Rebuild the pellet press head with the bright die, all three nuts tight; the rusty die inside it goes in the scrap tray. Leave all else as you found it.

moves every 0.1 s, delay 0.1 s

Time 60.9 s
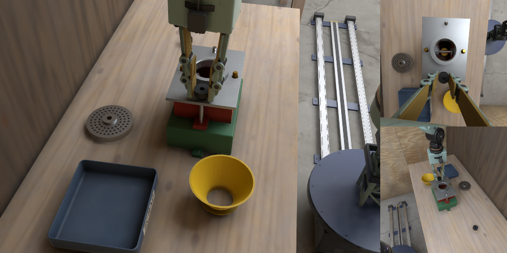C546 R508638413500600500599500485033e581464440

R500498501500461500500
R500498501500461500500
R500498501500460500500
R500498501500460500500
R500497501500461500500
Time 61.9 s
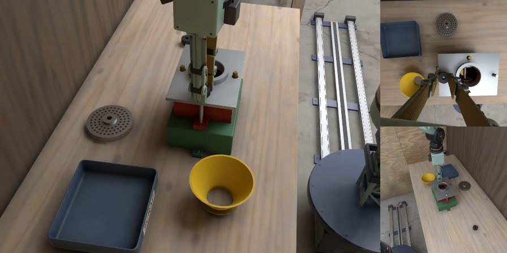C546 R509638414500600500521500598033e581464440

R499497500500463500500
R499497500500477501500
hold
hold
R499497500500500500500
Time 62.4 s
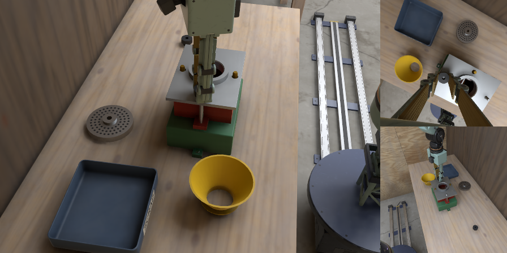C546 R509638414500600500485500599033e581464440

hold
hold
R499497500500500500511
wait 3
R501501500500503500500
R501501500500517500500
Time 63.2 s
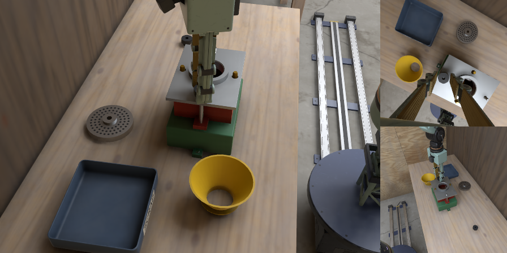C546 R508637414500600500486500599045e582464440

R501500500500532500500
R500500500500539500500
R500500500500540500500
R500500500500539500500
R500500500500539500500
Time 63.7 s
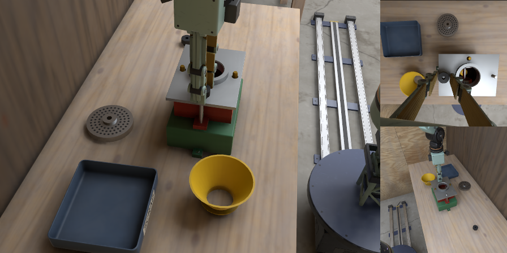C546 R509637414500600500547500588045e582463440

R500500500500539500500
R500500500500539500500
R500500500500539500500
R500500500500539500500
R500501500500539500500
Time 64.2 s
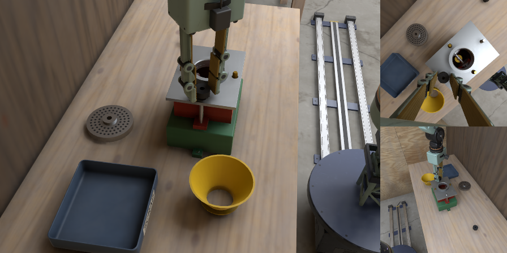C546 R509637414500600500595500533045e582463440

R500500500500540500500
R500500500500539500500
R500500500500539500500
R500500500500539499500
R499500500500539499500
